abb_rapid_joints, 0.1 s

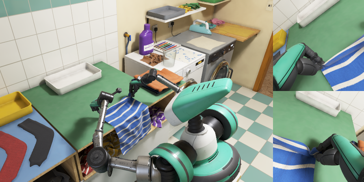R joints 86 36 -42 92 55 -83 45, 677 -135 920, 4 30 -95, 100 0 4, 0, tips 18 47 123, 26 53 126, 5 40 121, -10 43 56, -22 42 51. L joints 101 38 -63 91 58 -82 49, 675 125 924, 5 -11 -99, -100 1 -5, 0, tips 14 -43 124, 25 -49 125, 6 -49 125, -10 -43 56, -22 -42 51. Torso joints 108. Base. Camera -234 731 1791, 59 -59 -55, -70 -71 0
T_ROB_R: MoveAbsJ [86.0,35.7,-42.5,91.9,54.8,-82.7,44.6], vmax, fine, tool0;
T_ROB_R: g_MoveTo 0.0;
T_ROB_R: Set_thumb [18.0,47.5,123.3];
T_ROB_R: Set_index [26.4,52.5,126.4];
T_ROB_R: Set_middle [5.2,40.5,121.4];
T_ROB_R: Set_ring [-10.1,43.0,55.9];
T_ROB_R: Set_little [-22.0,42.0,50.8];
T_ROB_L: MoveAbsJ [101.4,37.8,-62.9,91.3,57.9,-81.8,48.7], vmax, fine, tool0;
T_ROB_L: g_MoveTo 0.0;
T_ROB_L: Set_thumb [13.9,-42.9,124.0];
T_ROB_L: Set_index [24.7,-48.8,125.3];
T_ROB_L: Set_middle [5.7,-49.1,125.1];
T_ROB_L: Set_ring [-9.8,-42.8,55.7];
T_ROB_L: Set_little [-21.7,-41.6,50.9];
Set_torso [107.8];
Set_base [0.0,0.0,0.0];

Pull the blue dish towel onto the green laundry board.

T_ROB_R: MoveAbsJ [88.5,31.6,-43.4,82.6,53.5,-79.8,40.3], vmax, fine, tool0;
T_ROB_R: g_MoveTo 0.2;
T_ROB_R: Set_thumb [21.9,86.5,97.0];
T_ROB_R: Set_index [15.7,26.4,112.8];
T_ROB_R: Set_middle [3.1,26.6,111.0];
T_ROB_R: Set_ring [-10.7,42.8,55.3];
T_ROB_R: Set_little [-21.2,41.2,51.4];
T_ROB_L: MoveAbsJ [102.0,33.3,-63.1,81.9,56.8,-78.8,44.4], vmax, fine, tool0;
T_ROB_L: Set_thumb [21.6,-85.4,96.4];
T_ROB_L: Set_index [16.2,-27.1,113.2];
T_ROB_L: Set_middle [4.0,-28.8,111.6];
T_ROB_L: Set_ring [-9.9,-43.0,55.3];
T_ROB_L: Set_little [-20.9,-40.8,51.7];
Set_base [0.0,-0.2,0.0];
